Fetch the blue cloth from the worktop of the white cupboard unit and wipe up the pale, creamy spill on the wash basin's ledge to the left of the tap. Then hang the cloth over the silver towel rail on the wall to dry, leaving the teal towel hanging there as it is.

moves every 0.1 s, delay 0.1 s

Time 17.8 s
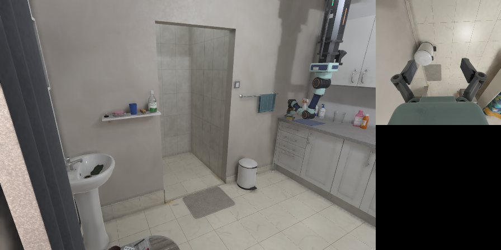C517 R818655809500600500542500409096e826618736

hold
R505500502500497500500
R512501505500492500494
R523501509500486500500
R534501513500480500494
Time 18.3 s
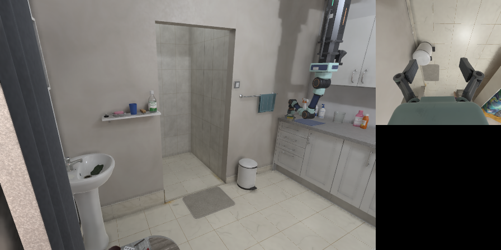C517 R821655810500600500549500413090e827618736

R542502516500475500500
R545503517500473500495
R545502517500473499500
R546501517500472499495
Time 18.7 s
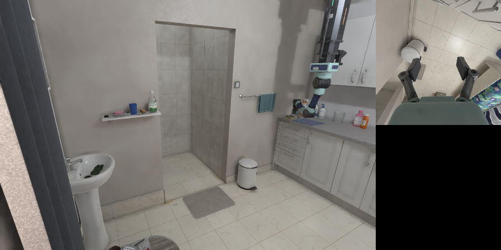C517 R839656816499600500577501436081e831617742

R546502518501472499500
R547502518501472499496
R546502517500472499500
R547501518500472499495
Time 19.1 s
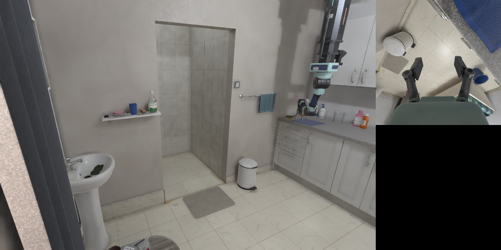C517 R858657823499600500596501472072e838613750

R546501518501472499500
R545502518501473499496
R546502518500473499500
R543501517500474499500
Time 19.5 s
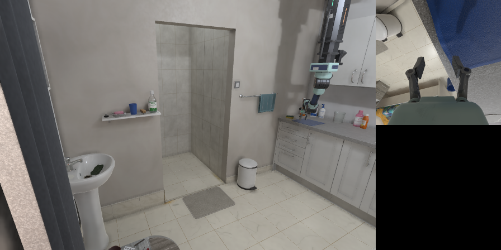C517 R878658831499600500599501512063e847607759

R535501513501478499500
R526501510501484499500
R513500506501491500500
R505500503500497500497
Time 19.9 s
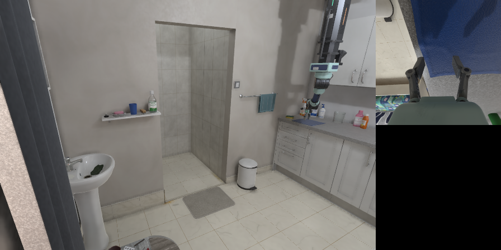C517 R891659835500600500592500539063e856599767

hold
R499500501500500499500
hold
hold
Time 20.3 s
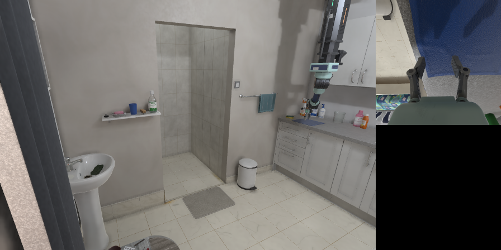C517 R892658836500600500591500541060e857597768

hold
R498506503
R496513507
R493519512
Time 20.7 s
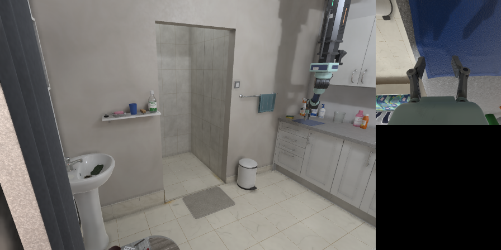C517 R891660837500600500591500541060e856597769

R493522513501499500500
R495520509
R498516504
R499514502500500500500
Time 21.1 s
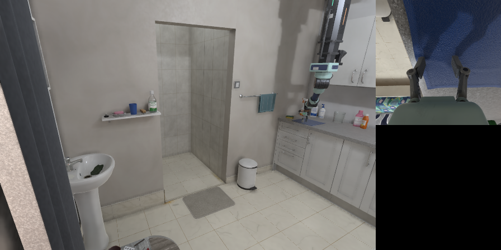C517 R889669841500600500591500541060e857593774

R499512500
R500507500
hold
hold
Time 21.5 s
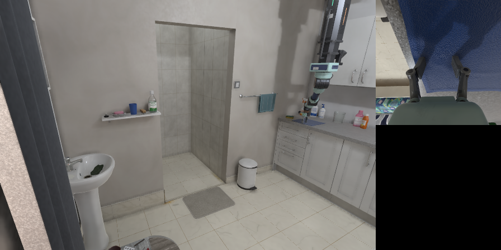C517 R889671842500600500591500541061e858590776

hold
R498503498500500500490
R498501499500500500490
R498500500500500499490
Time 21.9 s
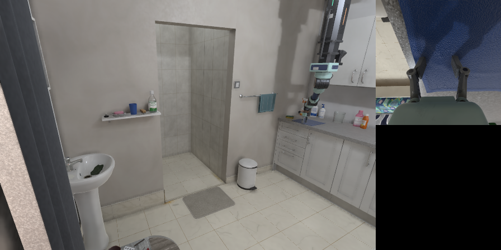C517 R889671842500600500591500541056e858590776

R498501500500500500490
R499501500500500500490
R499502500500500500490
R499502499500500500490
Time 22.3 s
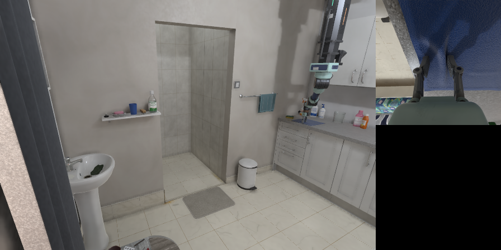C517 R889670842500600500591500541040e857590776

R499502500500500500490
R499502499500500500490
R498502500500500500490
R498503500500500500490
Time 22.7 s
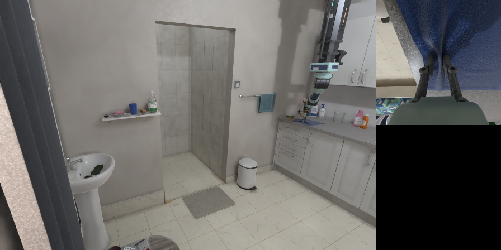C517 R889670843500600500591500542020e857590776

hold
hold
R499503499500500500494
R499503499500500500494
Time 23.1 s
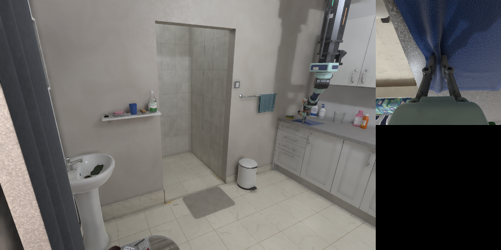C517 R888670843500600500591499542010e857590777

hold
hold
hold
hold
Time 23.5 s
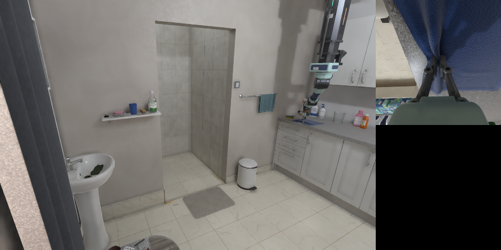C517 R888670843501600500591499542005e857590777

R500503498499500501490
hold
R500503498500500500500
hold
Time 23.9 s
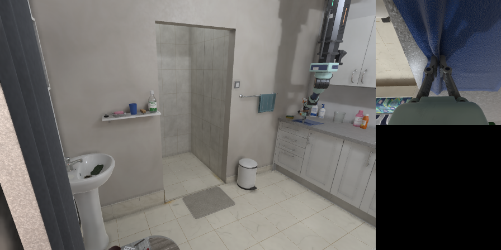C517 R888670843500600500591500542005e858588777

R499501498
R499494498
R500485499500501501500
R502476500501505503500
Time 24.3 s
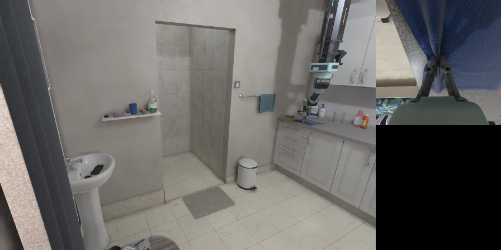C517 R888668843500600500591499542004e857590776

R503471502503510505500
R504469502504514506500
R504470502505515507500
R505470503506516508500
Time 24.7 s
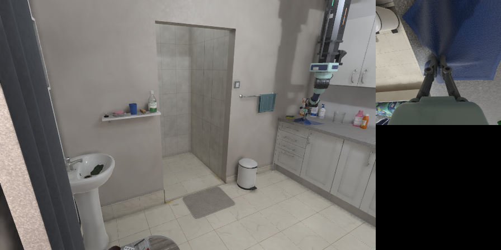C517 R889658844496600505595503530004e857593773

R504470502506516508500
R503470501505516508500
R501471500505516508500
R497473498505516508500
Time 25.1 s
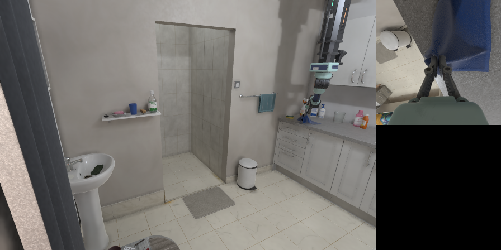C517 R891644844487598517599513506004e860595769

R492474494505516508500
R487475489506516508500
R484477486506516508500
R480478482505516508500
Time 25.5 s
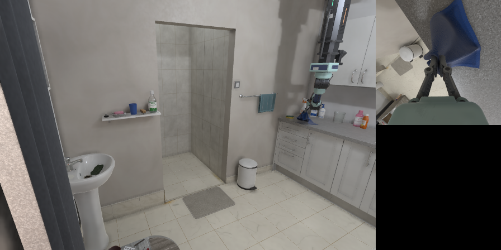C517 R887632841482594529596523485004e859600764

R479479481505515508500
R477479481505515508500
R477478480505516508500
R477479481506516508500
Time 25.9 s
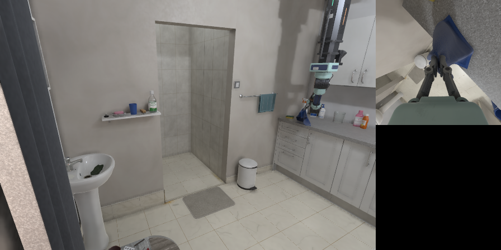C517 R878623833481589541588534466004e854608755

R477479481506516508500
R476478480506516508500
R477478481505515508500
R477479481505515508500
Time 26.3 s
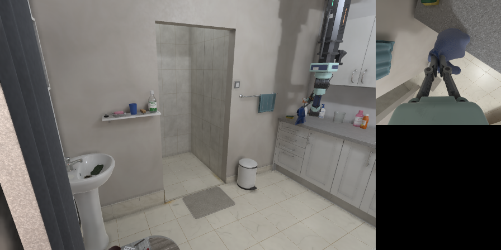C517 R868614825483583553574546451004e848613746

R477479481506516508500
R478479481506515508500
R480481483505514507500
R485485488504510505500
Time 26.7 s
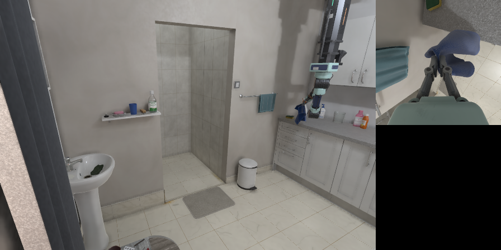C517 R859604817487577563556558441004e842617738

R490491492503507504500
R495495496
hold
hold
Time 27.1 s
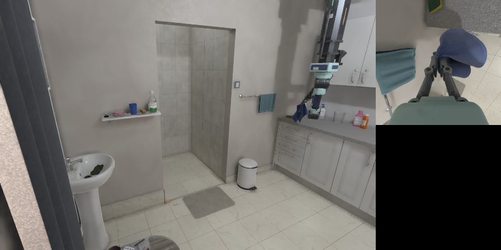C517 R855601814490574566548562438004e839618734

hold
hold
hold
hold
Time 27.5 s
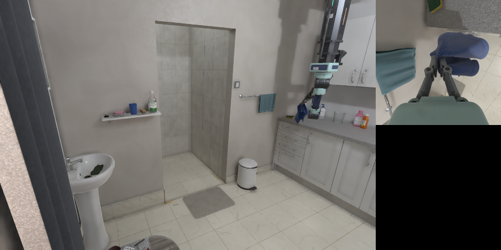C517 R855601814489574566548562438004e839618734

hold
hold
hold
hold
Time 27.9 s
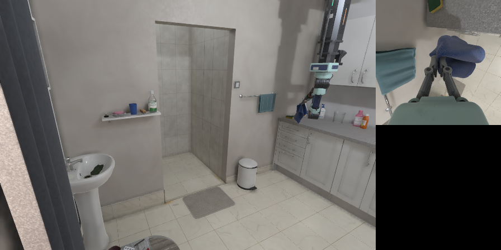C517 R855601814489574566548562438004e839618734

hold
hold
hold
hold
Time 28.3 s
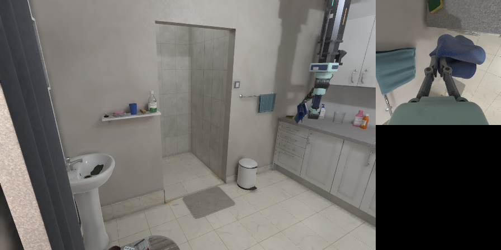C517 R855601814489574566548562438004e839618734

hold
hold
hold
hold
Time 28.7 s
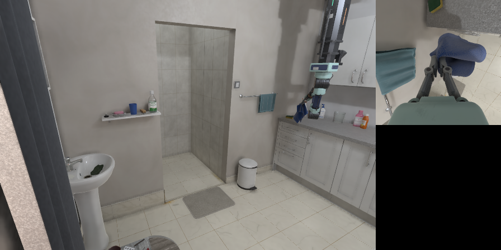C517 R855601814489574566548562438004e839618734

hold
hold
hold
hold
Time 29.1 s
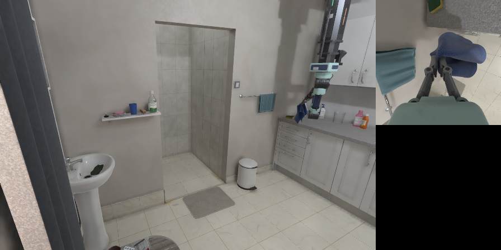C517 R855601814489574566548562438004e839618734

hold
hold
hold
hold
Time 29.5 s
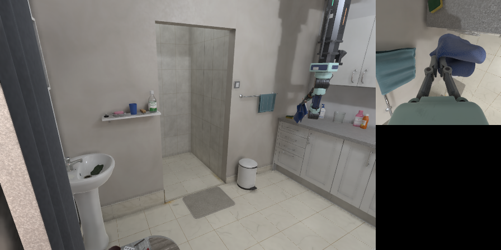C517 R855601814489574566548562438004e839618734

hold
hold
hold
hold
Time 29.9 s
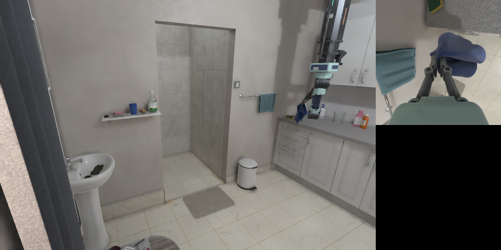C517 R855601814489574566548562438004e839618734

hold
hold
hold
B498500501
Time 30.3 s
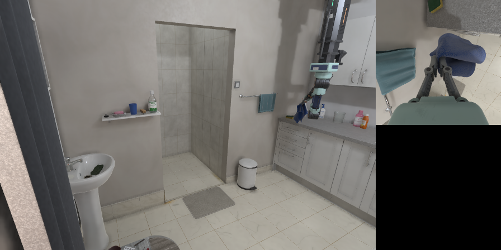C517 R855601814489574566548562438004e839618734

B490502506
B478504514
B465506522
B453507528
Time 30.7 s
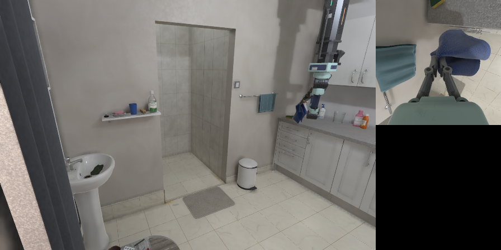C517 R847601814488574566550562439004e835618733

B445508533
B439508538
B435509540
B433509541
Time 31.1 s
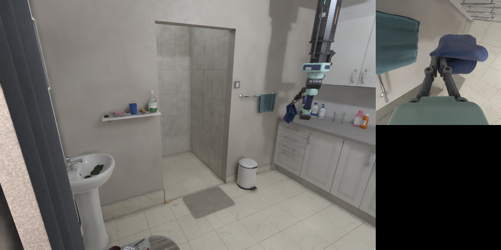C517 R814601808481574564556562444004e812618727

B435509540
B441508537
B448507532
B457506527
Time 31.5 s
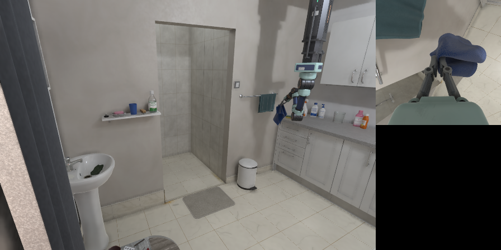C517 R778601797474574562561562451004e784618717

B466505521
B479503513
B491502506
B493503505
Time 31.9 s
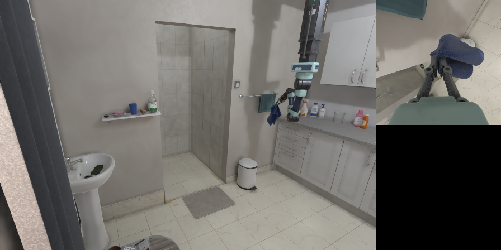C517 R761601790471574560564562454004e770618709

B486508511
B473514520
B462519527
B452522533
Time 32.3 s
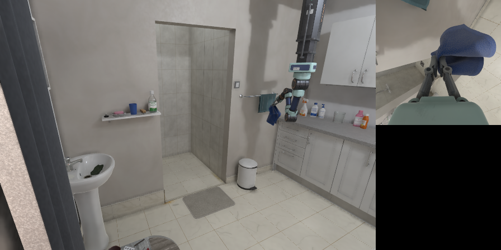C517 R749601788468574559566562457004e763618708

B445525538
B441527542
B441528543
B442527542
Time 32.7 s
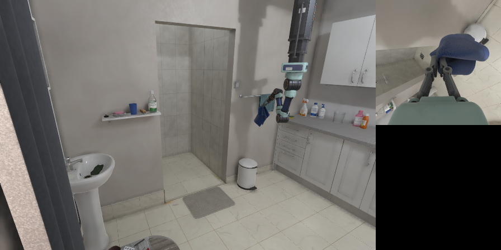C517 R714601778462574555570562465004e737618700

B445526539
B450523535
B458520530
B469515522
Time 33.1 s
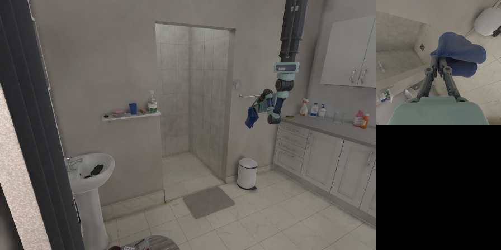C517 R680601763456574550573562473004e711618689

B480510515
B491504507
B495504505
B490511510
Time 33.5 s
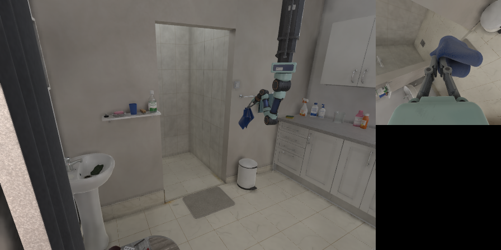C517 R669601758454574549575562476004e701618683

B479521518
B469529526
B462536532
B457541537
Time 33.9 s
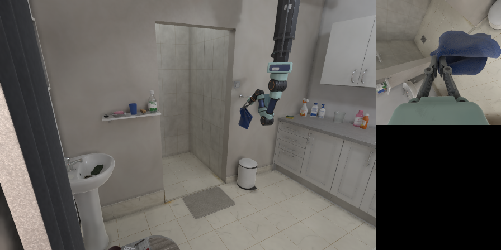C517 R651601752451574546576562480004e690618680

B453544540
B451545541
B452544541
B454542539
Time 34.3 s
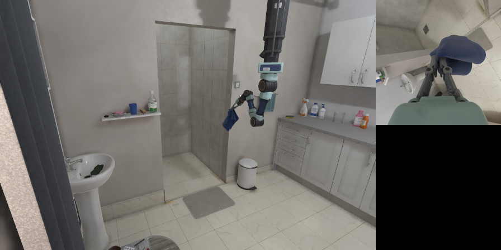C517 R615601738446574540578562489004e663618671

B459538536
B466532530
B474525523
B482517515
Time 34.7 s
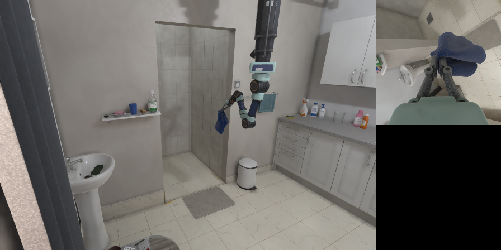C517 R586601721443574534578562497004e639618659

B491509508
B496506505
B494512509
B488523517
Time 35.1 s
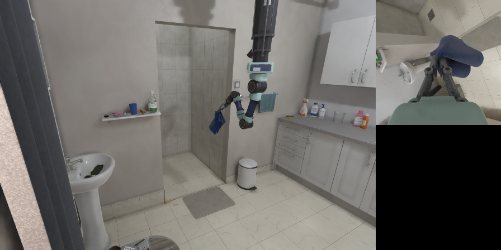C517 R579601717442574533578562499004e632618655

B481535526
B475544532
B470551538
B468556541
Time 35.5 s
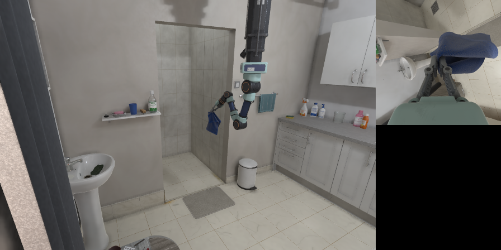C517 R556601707439574528578562505004e616618651

B467558543
B467557543
B469553540
B472548536
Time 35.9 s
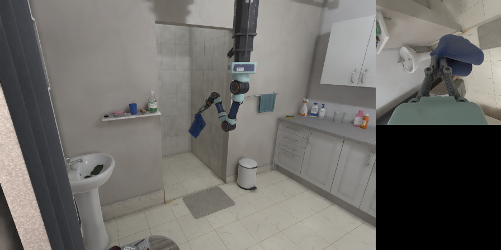C517 R521601688436574520577562515004e589618639

B477540530
B483531523
B489521516
B495510508
